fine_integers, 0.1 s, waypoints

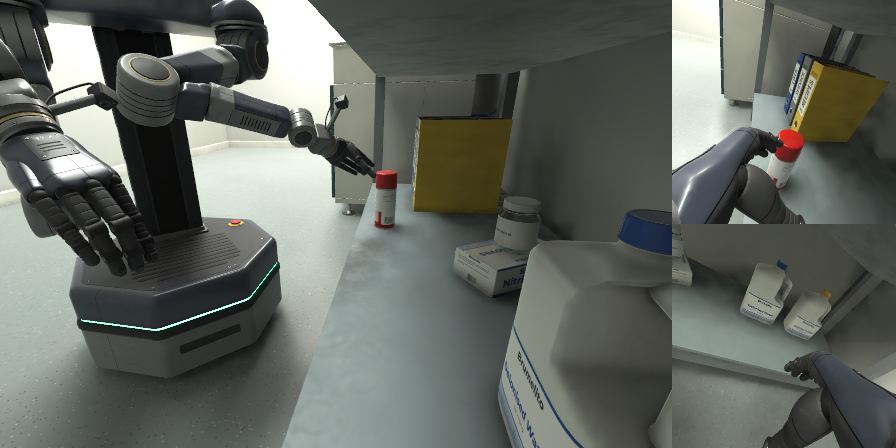R 503 -114 220, 5 12 -99, 91 40 9, 96, tips 15 -12 123, 21 106 124, 4 106 125, -13 107 122, -28 104 102. L 266 469 203, 45 62 -64, 80 -60 -1, 96, tips 15 13 123, 21 -106 124, 4 -106 125, -13 -106 122, -28 -104 102. Camera 927 -91 374, -78 52 -36, 56 83 -1
50330,-11430,22032,-16967,-26064,-2003,9600,1496,-1202,12307,2111,10564,12424,395,10632,12533,-1254,10667,12163,-2814,10435,10223,26639,46905,20321,-22699,-11339,-10593,9600,1539,1275,12279,2099,-10619,12395,376,-10637,12542,-1261,-10639,12153,-2791,-10439,10219

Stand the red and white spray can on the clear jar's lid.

50342,-11414,22024,-16960,-26067,-2004,9600,1492,-1200,12307,2112,10562,12425,393,10631,12533,-1256,10666,12164,-2815,10434,10224,21953,47699,18407,-21489,-12733,-10191,9600,1532,1291,12316,2091,-10640,12440,383,-10674,12528,-1256,-10655,12149,-2767,-10386,10272
